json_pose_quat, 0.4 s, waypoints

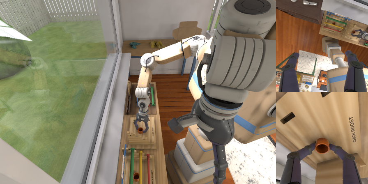R 408 -199 914, 19 17 -97, -67 74 0, 33, tips 0 -25 146, 0 25 147. L 389 241 1462, 0 0 -100, 0 -100 0, 126, tips 0 75 146, 0 -74 147. Base. Camera 562 361 1800, -19 -72 -67, -95 30 -4
{"right": {"position": [0.408, -0.199, 0.914], "rotation": [0.122, -0.355, 0.926, 0.046], "gripper": 0.033, "thumb": [0.000, -0.025, 0.146], "index": [0.000, 0.025, 0.147]}, "left": {"position": [0.389, 0.241, 1.462], "rotation": [0.000, -1.000, 0.000, 0.001], "gripper": 0.126, "thumb": [0.000, 0.075, 0.146], "index": [0.000, -0.074, 0.147]}, "base": [0.000, 0.000, 0.000]}

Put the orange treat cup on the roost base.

{"right": {"position": [0.408, -0.200, 0.914], "rotation": [0.122, -0.354, 0.926, 0.049], "gripper": 0.040, "thumb": [0.000, -0.029, 0.146], "index": [0.000, 0.030, 0.147]}, "left": {"position": [0.389, 0.240, 1.462]}}
